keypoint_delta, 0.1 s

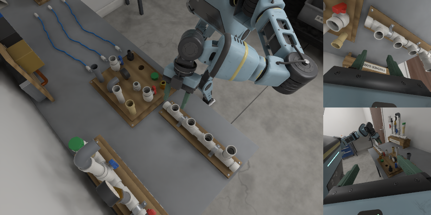R -219 489 871, 43 18 -88, -90 1 -44, 110. L 16 627 340, -22 90 -37, 85 0 -52, 57. Base. Camera 1637, -4 89 45, 100 5 0

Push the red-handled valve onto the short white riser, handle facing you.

R500500500 L462507537499500500499500500 B500500500
